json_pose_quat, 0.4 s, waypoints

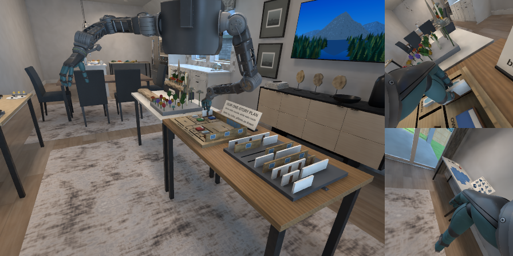R 391 -471 1207, 0 0 -100, 100 -1 0, 96, tips 15 -12 123, 21 106 124, 4 106 125, -13 107 122. L -357 44 896, -6 3 -100, 73 69 -2, 3, tips 15 -36 124, 23 -54 125, 6 -54 125, -10 -42 56. Base. Camera 1198 328 1366, -90 -24 -37, -26 97 2
{"right": {"position": [0.391, -0.471, 1.207], "rotation": [0.000, 0.710, 0.705, 0.001], "gripper": 0.096, "thumb": [0.015, -0.012, 0.123], "index": [0.021, 0.106, 0.124], "middle": [0.004, 0.106, 0.125], "ring": [-0.013, 0.107, 0.122]}, "left": {"position": [-0.357, 0.044, 0.896], "rotation": [0.032, -0.396, -0.918, -0.003], "gripper": 0.003, "thumb": [0.015, -0.036, 0.124], "index": [0.023, -0.054, 0.125], "middle": [0.006, -0.054, 0.125], "ring": [-0.010, -0.042, 0.056]}, "base": [0.000, 0.000, 0.000]}

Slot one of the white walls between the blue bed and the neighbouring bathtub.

{"right": {"position": [0.391, -0.472, 1.207]}, "left": {"position": [-0.356, 0.044, 0.888], "rotation": [0.021, -0.396, -0.918, 0.005], "gripper": 0.000, "thumb": [0.016, -0.048, 0.120], "index": [0.022, -0.046, 0.122], "middle": [0.006, -0.049, 0.122], "ring": [-0.010, -0.042, 0.057]}}
